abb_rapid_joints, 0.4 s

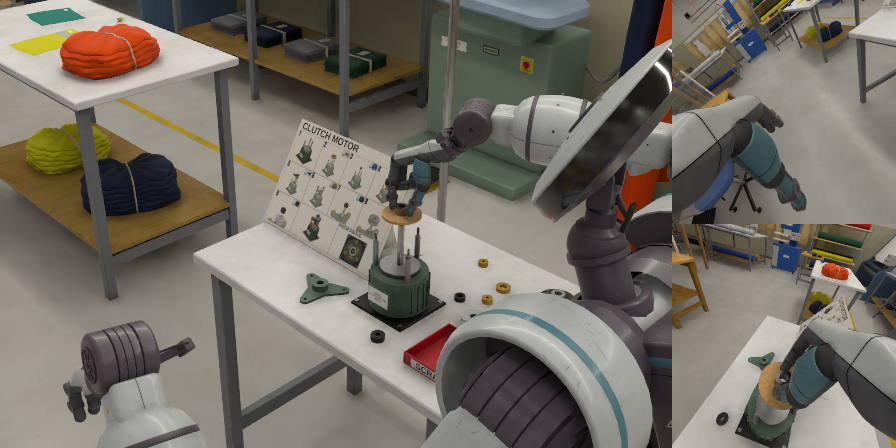R joints 105 69 -83 95 85 -48 33, 795 -390 1027, -2 34 -94, 100 0 -2, 14, tips 22 33 153, 23 78 155, 9 56 78. L joints 39 39 11 120 41 -99 11, 635 436 1001, 0 0 -100, -100 0 0, 119, tips 21 13 152, 30 -130 154, 6 -130 154. Torso joints 470. Base. Camera -319 856 1924, 63 -60 -49, -69 -73 0
T_ROB_R: MoveAbsJ [104.7,68.5,-82.9,94.5,85.2,-48.3,33.2], vmax, fine, tool0;
T_ROB_R: g_MoveTo 13.8;
T_ROB_R: Set_thumb [21.6,32.7,153.0];
T_ROB_R: Set_index [23.3,78.1,155.2];
T_ROB_R: Set_middle [9.1,55.6,78.3];
T_ROB_L: MoveAbsJ [39.4,39.0,11.3,120.4,40.8,-98.7,11.0], vmax, fine, tool0;
T_ROB_L: g_MoveTo 119.0;
T_ROB_L: Set_thumb [21.4,13.5,151.9];
T_ROB_L: Set_index [29.9,-129.6,153.6];
T_ROB_L: Set_middle [5.8,-130.1,154.5];
Set_torso [469.6];
Set_base [0.0,0.0,0.0];

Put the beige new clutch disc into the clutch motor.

T_ROB_R: MoveAbsJ [103.3,68.2,-83.0,94.2,84.7,-46.8,33.2], vmax, fine, tool0;
T_ROB_R: g_MoveTo 0.2;
T_ROB_R: Set_thumb [23.5,50.0,148.9];
T_ROB_R: Set_index [25.8,60.1,149.8];
T_ROB_R: Set_middle [9.1,55.3,78.7];
Set_base [0.0,-0.1,0.0];
